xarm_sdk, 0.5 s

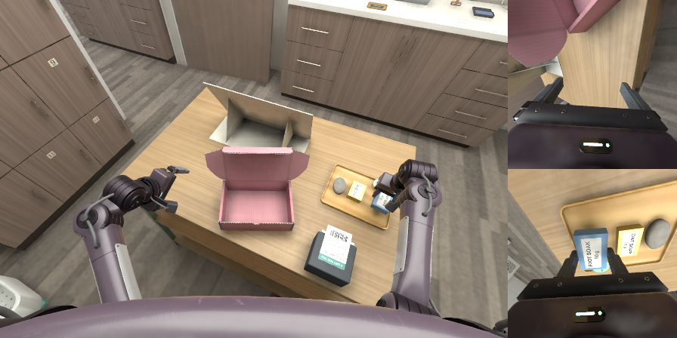R 504 -437 872, 18 -11 -98, 54 84 0, 54. L 487 257 947, 56 -20 -80, -65 49 -58, 110. Base. Camera 127 1 1563, 58 2 -82, 3 -100 0
right.set_servo_cartesian([504.1, -436.8, 872.0, -179.9, 12.1, 147.3])
right.set_gripper_position(419)
left.set_servo_cartesian([486.8, 256.9, 946.9, -144.0, 8.2, -120.9])
left.set_gripper_position(847)
base.move(0.0, 0.0, 0.0)

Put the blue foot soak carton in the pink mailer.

right.set_servo_cartesian([501.5, -320.8, 910.0, -180.4, 14.1, 153.3])
right.set_gripper_position(345)
left.set_servo_cartesian([486.4, 257.6, 946.6, -144.0, 8.1, -120.9])
